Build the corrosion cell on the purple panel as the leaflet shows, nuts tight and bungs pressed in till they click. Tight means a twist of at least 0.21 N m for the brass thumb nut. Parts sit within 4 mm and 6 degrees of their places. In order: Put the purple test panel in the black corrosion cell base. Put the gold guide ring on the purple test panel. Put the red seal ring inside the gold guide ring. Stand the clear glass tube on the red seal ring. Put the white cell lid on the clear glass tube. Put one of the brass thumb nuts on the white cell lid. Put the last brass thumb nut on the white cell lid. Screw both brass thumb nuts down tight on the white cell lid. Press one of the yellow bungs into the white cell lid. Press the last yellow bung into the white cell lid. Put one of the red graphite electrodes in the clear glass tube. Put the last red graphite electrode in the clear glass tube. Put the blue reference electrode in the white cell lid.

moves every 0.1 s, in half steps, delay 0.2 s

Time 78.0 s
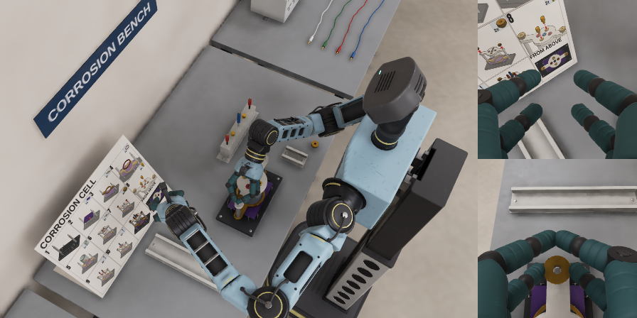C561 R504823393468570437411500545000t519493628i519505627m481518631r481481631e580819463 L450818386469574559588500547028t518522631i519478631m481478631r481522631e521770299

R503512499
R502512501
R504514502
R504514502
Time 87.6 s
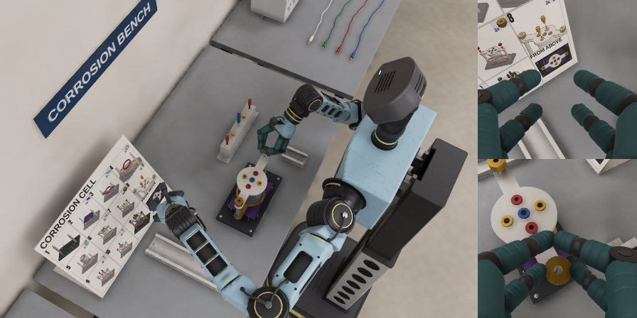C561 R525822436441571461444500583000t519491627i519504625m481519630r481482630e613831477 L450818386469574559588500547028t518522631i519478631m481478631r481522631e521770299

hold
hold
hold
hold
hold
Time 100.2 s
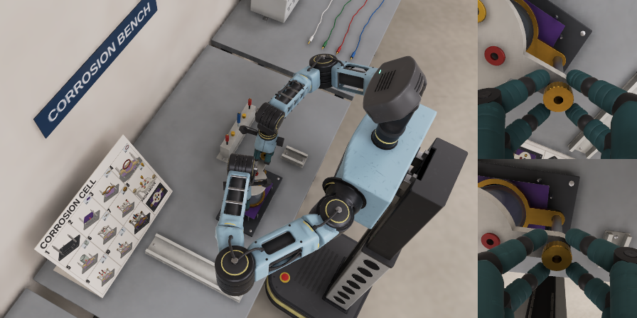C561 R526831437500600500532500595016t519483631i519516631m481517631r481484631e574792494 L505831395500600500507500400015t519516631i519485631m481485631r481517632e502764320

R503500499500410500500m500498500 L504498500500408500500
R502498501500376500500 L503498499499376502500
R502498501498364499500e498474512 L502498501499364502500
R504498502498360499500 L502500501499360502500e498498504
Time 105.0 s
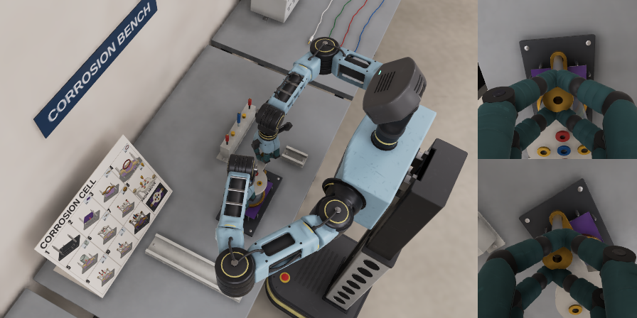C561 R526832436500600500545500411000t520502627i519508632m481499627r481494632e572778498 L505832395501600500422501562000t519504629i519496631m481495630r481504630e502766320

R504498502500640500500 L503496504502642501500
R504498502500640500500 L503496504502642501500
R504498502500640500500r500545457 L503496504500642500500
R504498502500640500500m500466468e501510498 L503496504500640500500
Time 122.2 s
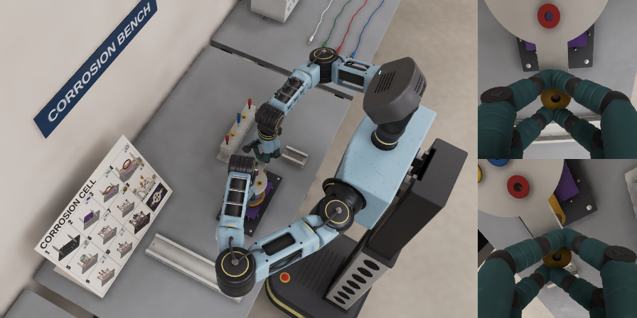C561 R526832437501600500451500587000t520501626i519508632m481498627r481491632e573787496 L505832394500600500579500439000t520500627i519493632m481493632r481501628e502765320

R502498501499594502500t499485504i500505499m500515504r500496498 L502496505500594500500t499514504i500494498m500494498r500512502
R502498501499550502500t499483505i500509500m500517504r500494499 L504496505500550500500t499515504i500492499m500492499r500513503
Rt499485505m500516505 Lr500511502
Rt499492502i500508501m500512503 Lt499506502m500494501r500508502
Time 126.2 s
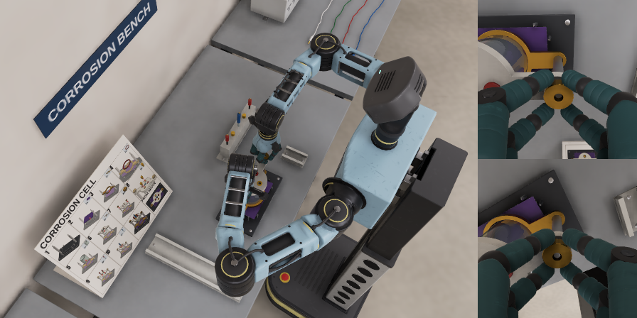C561 R526831437501600500577499564004t518491631i519512631m481510631r481490631e571774498 L505831395500600500457500410005t518511631i519490631m481490631r481511631e502767320

Rt500507496i500490495m500489494r500511495 Lt500487494i500518490m500518490r500482490
Rt500520488i500472483m500471481r500529482 Lt500475486i500533475m500533475r500466475
Rt500529479i500460466m500459464r500542466 Lt500469479i500540461m500542460r500458460
R502498501500508500500t500530476i500458461m500459460r500543460 L502498501502508501500t500475483i500534469m500538465r500462466
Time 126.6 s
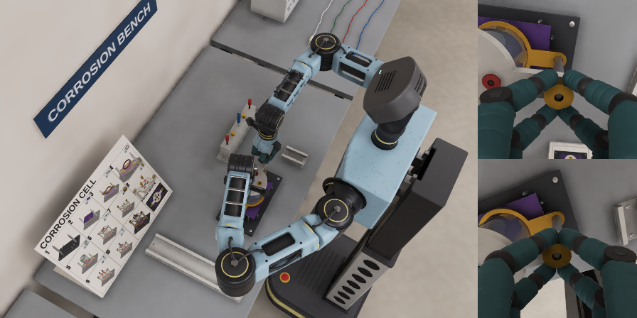C561 R526831437500600500572499569000t519494632i519508632m481507632r481491632e571774498 L505831395500600500464500407003t518512631i519493632m481493632r481507632e502767320

R504498502500544500500t499529477m500460461 L502496501500542500500t500506503i500496504m500497501r500501502
R502498501500586500500t499526480m500463464r500541461e500500500 L502496501500582500500t500495498i500509496m500514493r500488494e499492502
R502498501500618500500 L502496501500612500500t500485492i500522485m500527481r500476483
R502498501500630500500m500465466 L502498501500626500500t500475483i500534469m500538467r500464467
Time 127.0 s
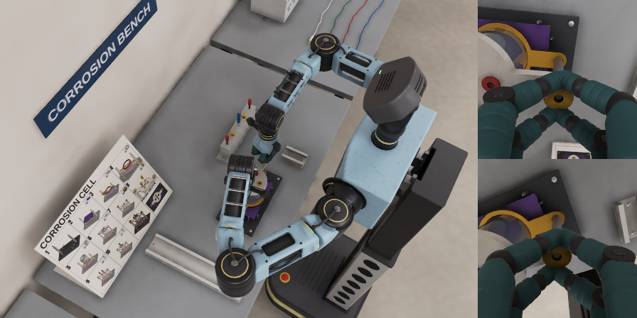C561 R526832436501600500574499567000t520500628i519506630m481500629r481494630e571774498 L505832395500600500462500408000t519506628i519500627m481496630r481502628e502767319

R501498503502634501500 L502498501499628502500t499474481i500536464m500540461r500462462
R501498503502634501500 L502498501499628502500t499473481m500541461r500461462
R501498503502634501500t498523483r500543460e500502500 L502498501500628500500r500461463
R503498504500636500500r500543459 L501498503500630500500t499474482e500492500
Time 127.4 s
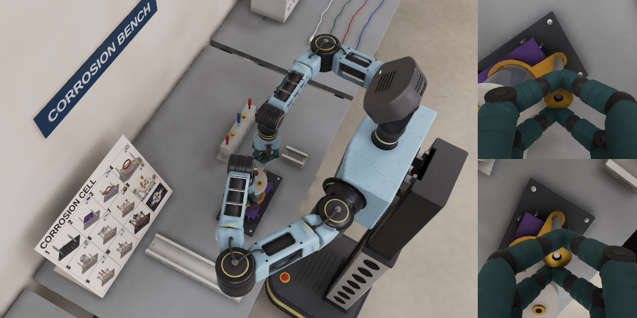C561 R526832436501600500600499497000t520502626i519506631m481499628r481493631e571775498 L505832395501600500410500457000t520506629i519500629m481496630r481502629e502766320

R503498504500636500500 L501498503500630500500
R504498502500634500500 L503498504500628500500
R504498502500634500500t499523483i500457460 L504498502500628500500m500542459
R504498502500634500500 L504498502500628500500
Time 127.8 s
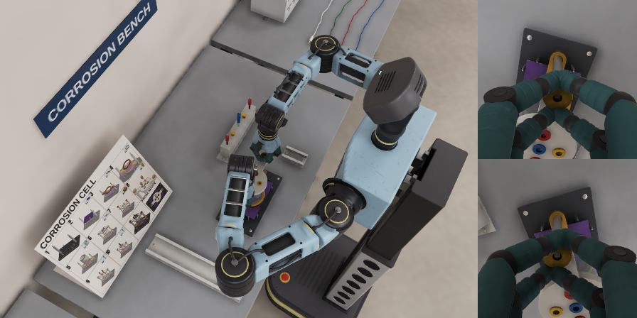C561 R526832436501600500567500426000t520502627i519507631m481499628r481492632e572776498 L505832395500600500405500531000t519505628i519499629m481495631r481501629e502766320

R504498502500634500500 L504498502500630500500m500542459r500463464
R504498502502634501500i500456459 L504496502500628500500r500464465e500494500
R504498502502634501500 L504496502500628500500i500538463m500543458
R504498502502636501500e499504497 L504498502500628500500
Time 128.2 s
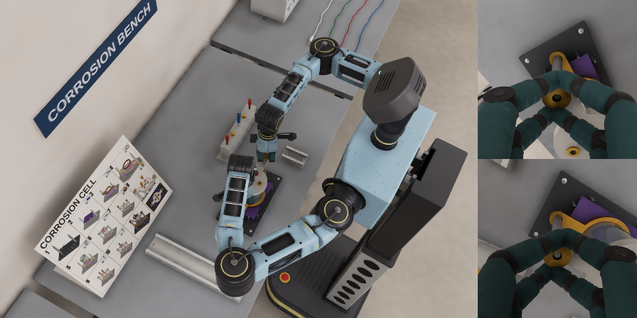C561 R526831436501600500504500400000t520502626i519508632m481499627r481492632e572778498 L505832395501600500444501583000t519505628i519498629m481495631r481500628e502766320

R504498502499636502500 L504498502500628500500
R504498502499634502500 L504498502500628500500m500544457
R504498502499634502500 L502498501500630500500
R504498502500634500500t499522484i500457460m500466468r500544459 L502498501500630500500t499477484m500544458r500464466
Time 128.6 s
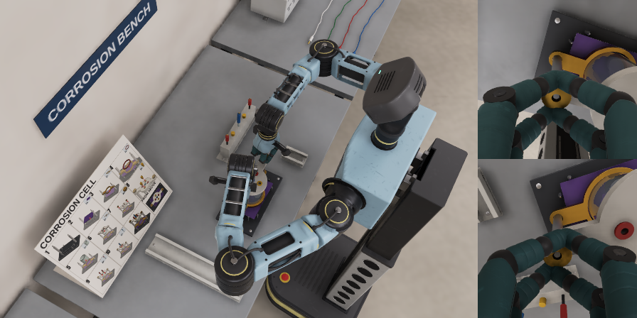C561 R526831437501600500424501434000t520503626i519508632m481499627r481492632e572780497 L505832395500600499526501596000t519504627i519498629m481494632r481500628e502765320

R504500502500634500500t499511492i500466474m500477481r500534473 L502498501501628498500t499486491i500528477m500534472r500475480
R502500501500628500500t499489501i500494493m500503498r500508492 L502498501501622498500t499506500i500502495m500507492r500502497e501496503
R504500502500590500500t499474505i500516500m500525504r500486499 L501496503500586500500t499521504i500479501m500483499r500524503
R504500500500548500500t499473505i500519500m500527505r500481500 L501496503500546500500t500522505i500476502m500481500r500526504
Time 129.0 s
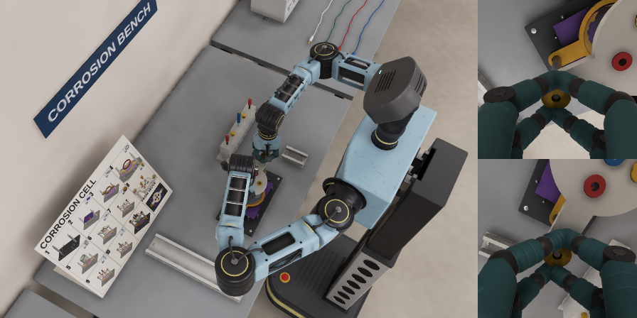C561 R526831437500600500400500508000t520503626i519507631m481499627r481491632e572783497 L505832395500600499586500551000t519503627i519497630m481494632r481499627e502766320

Rm500527505r500478502 Lt500520504i500473504m500478502r500527504
Rm500514502r500488501 Lt500508501i500486501m500488501r500517502
Rm500505500r500496500 Lt500502500i500495500m500495500r500506500
Lm500499500r500499500
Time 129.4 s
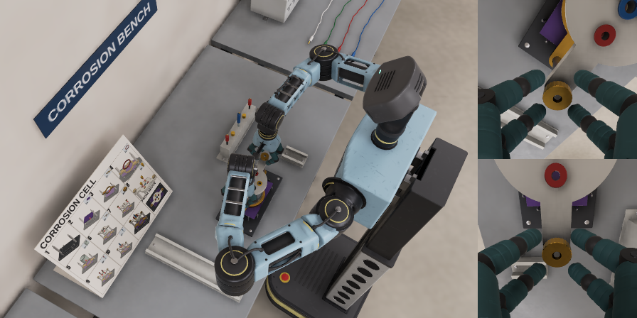C561 R526831437501600500411501546029t519477631i519522631m481522631r481478631e573785497 L505831395500600500599500515030t519524631i519478631m481478631r481522631e502765320

Rm500499500 Lt500499500i500501500
Li500501500
L504500500
hold
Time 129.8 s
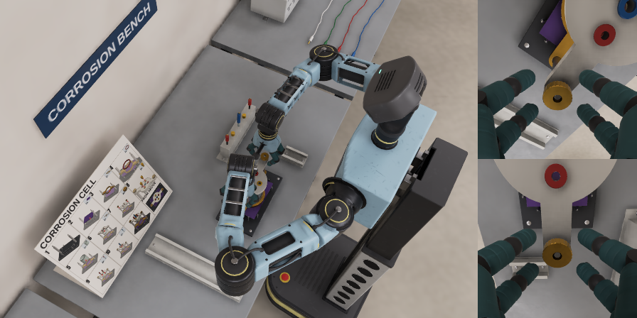C561 R526831436501600500411501546036t519474631i519526631m481527631r481474631e573785497 L505831395500600500599500516037t519526631i519473631m481473631r481527631e502765320

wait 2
R506498506 L504500493
R509498512 L505498487
R511498517 L507498483
R511500517 L507498483
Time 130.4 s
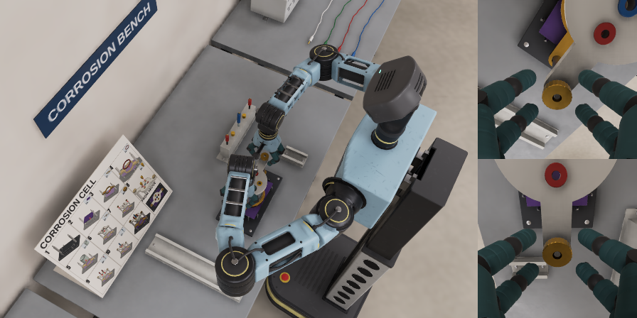C561 R526831437500600500411500546036t519474631i519526631m481526631r481474631e573785497 L505832394500600500599500516036t519526631i519473631m481473631r481526631e502765319

R511500517 L505498482
R510500515502500501500 L504500484
R508498511 L504500489
hold
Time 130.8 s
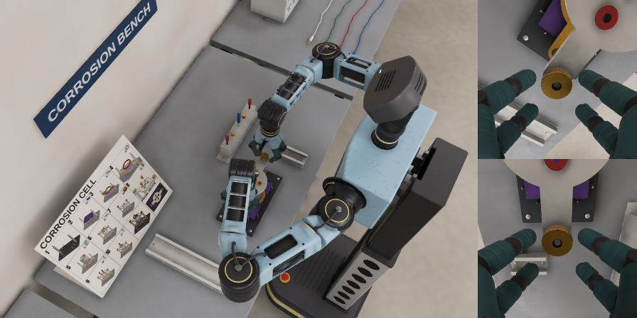C561 R528831440500600500411500546036t519474631i519526631m481526631r481474631e575785499 L505831391500600500599500516036t519526631i519473631m481473631r481526631e504766316

hold
Rt500505500i500494500m500494500r500505500 Lt500494500i500506500m500506500r500494500
Rt500511500i500488500m500488500r500511500 Lt500488500i500512500m500512500r500488500
Rt500511500i500488500m500488500r500511500 Lt500488500m500512500r500488500
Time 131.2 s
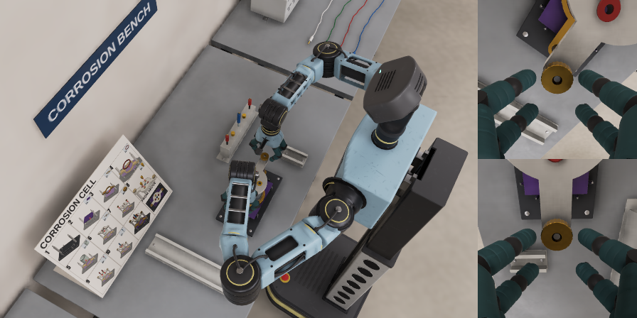C561 R528831441500600501411500546036t519474631i519526631m481526631r481474631e576784500 L506832390500600500599500516036t519526631i519474631m481474631r481526631e505766315

Rt500508500i500489500m500489500r500511500 Lt500495500i500511500m500511500r500490500
Rt500511495i500482492m500484492r500515493 Lt500488494i500519492m500516493r500485493
Rt500523488i500464478m500470480r500530481 Lt500476486i500537478m500530480r500470480
Rt500532480i500453463m500462468r500538469 Lt500467479i500547464m500538468r500462468
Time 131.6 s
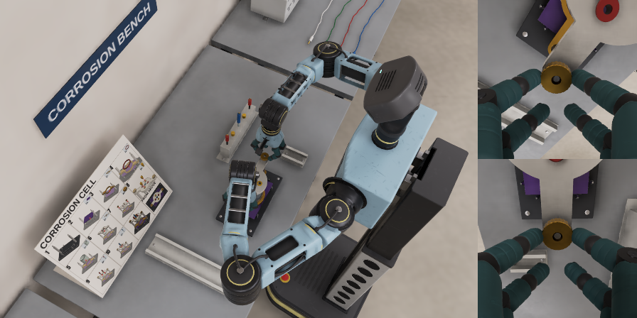C561 R528831441500600501411500546023t519481632i519520633m481513631r481486631e576784500 L506831390500600500599500516024t519519632i519479632m481486631r481513631e505766315

Ri500455465m500470475r500530475 Li500545466m500530475r500470475
Rt499534480i500454465m500469475r500532475 Lt500466480i500546465m500531474r500469474
Lt500467482m500531475r500469475
Rt499533481
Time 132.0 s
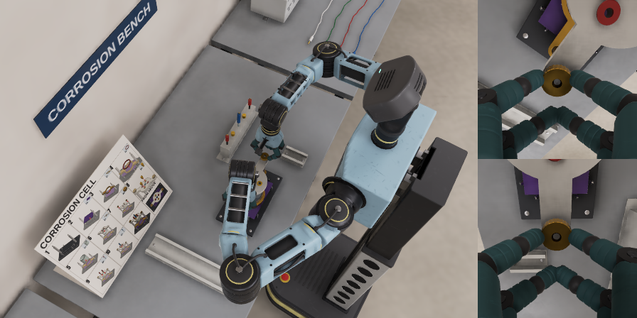C561 R528831441500600500411500546019t519482630i519517631m481504626r481494626e576785500 L506832391500600500599500515019t519517630i519482631m481495626r481505626e505766315

hold
R504498500500502500500 L503496495500502500500
R504498500500516500500 L500496496500516500500
R508498498500530500500e501498503 L498496495500530500500
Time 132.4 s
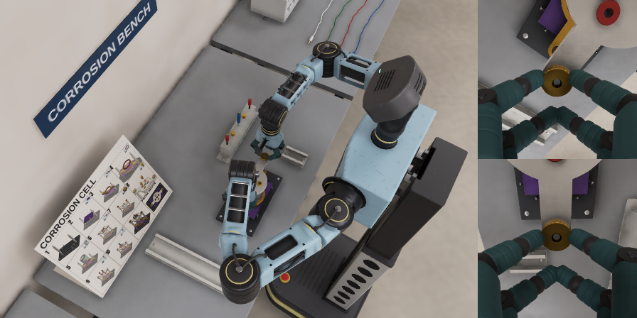C561 R528831441500600501411500546019t518482630i519517631m481504626r481495626e576785500 L506832391500600500599500515018t520517630i519482631m481495626r481505626e505766315

R509498496500542500500 L496496495500540500500
R509498496500546500500 L496496495499546502500
R509498496500548500500 L495496497499548502500
R509498496500548500500 L495496497500548500500
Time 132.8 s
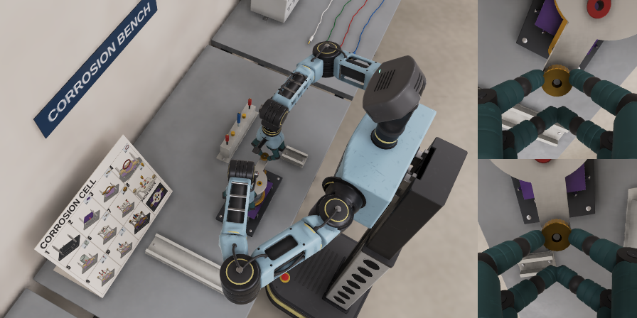C561 R529831440500600501420500560019t518482630i519517631m481504626r481495626e576785500 L505832391500600500600500498018t520517630i519482631m481495626r481505626e505766315

R508498493500548500500 L493496496500546500500
R508498493500548500500 L492496498500546500500
R507498492499550502500 L492496498500548500500
R506498494499546502500 L494496499500546500500
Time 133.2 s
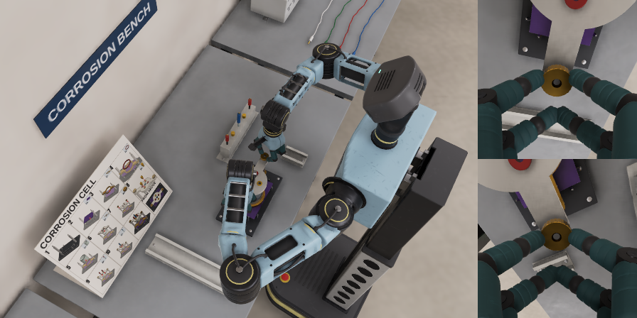C561 R530831439500600501440500580019t517482630i519517631m481504626r481495626e576786500 L504832391500600500596500471018t520517630i519482631m481495626r481505626e505766315

R505498496500532500500 L494496499502532501500t498468482i501546465
R504498497500518500500 Li501546464
hold
Rt502533481i499454464m500469474
